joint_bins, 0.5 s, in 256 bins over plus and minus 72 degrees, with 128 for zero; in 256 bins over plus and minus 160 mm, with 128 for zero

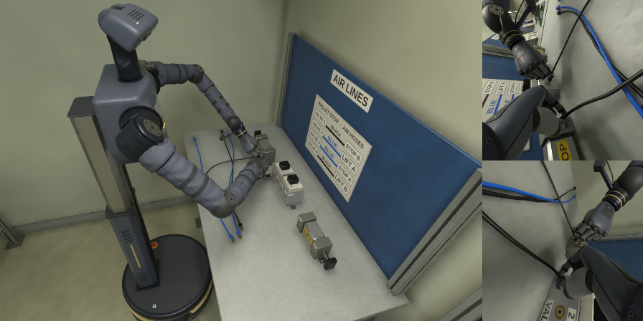R joints 42 19 -73 75 44 -28 -48, 571 30 907, 59 1 -81, -2 100 0, 0, tips 16 37 123, 17 55 124, 7 44 65, -10 42 57, -21 41 52. L joints 69 45 -117 83 10 3 15, 564 191 908, 57 2 -82, -4 100 0, 0, tips 15 -37 125, 16 -56 126, 6 -43 74, -10 -40 66, -21 -39 60. Torso joints 886. Base. Camera 179 -910 1854, 20 74 -64, 97 -24 3

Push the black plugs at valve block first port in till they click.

133 126 125 120 139 132 120 0 129 140 122 130 117 122 128 128 128 128 129 127 128 128 128 131 123 123 119 130 134 131 1 131 109 119 132 146 118 128 128 123 128 128 124 129 127 124 128 128 128 128
